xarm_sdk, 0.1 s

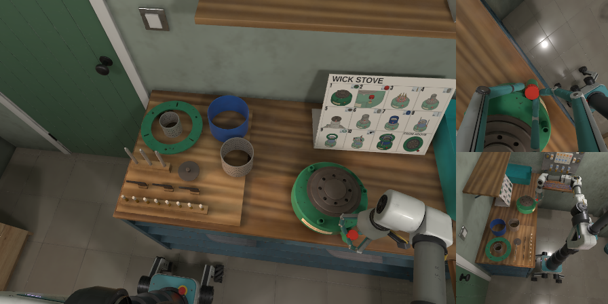R 328 -660 947, 0 0 -100, -40 92 0, 34, tips 0 -26 199, 10 20 197, -14 18 198. Base. Camera 109 -330 1893, 44 10 -89, 14 -99 -4
arm.set_servo_cartesian([328.1, -660.0, 947.4, 179.9, -0.1, -156.2])
arm.set_gripper_position(166)
arm.move_thumb(0.0, -25.9, 199.1)
arm.move_index(10.1, 19.5, 197.3)
arm.move_middle(-13.8, 18.0, 198.2)
base.move(0.0, 0.0, 0.0)

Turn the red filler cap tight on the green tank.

arm.set_servo_cartesian([328.7, -659.7, 947.7, 179.8, -0.1, -134.2])
arm.set_gripper_position(195)
arm.move_thumb(0.0, -26.8, 199.1)
arm.move_index(22.2, 16.6, 198.9)
arm.move_middle(-21.4, 14.3, 199.3)
